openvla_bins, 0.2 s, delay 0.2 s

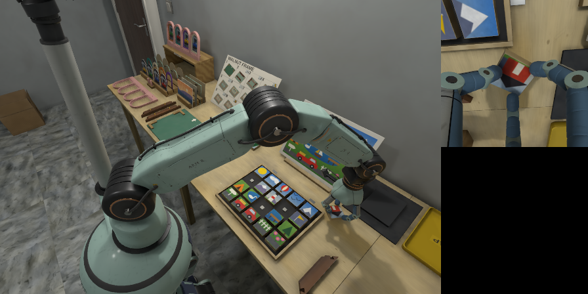R 411 221 807, 4 73 69, 100 -7 2, 43, tips 0 -26 145, 28 14 146, -28 13 146. Base. Camera 805, -4 -73 -69

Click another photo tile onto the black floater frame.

110 125 132 125 86 88 50 128 128 128 128 128 128 128 128 128 128 128 128
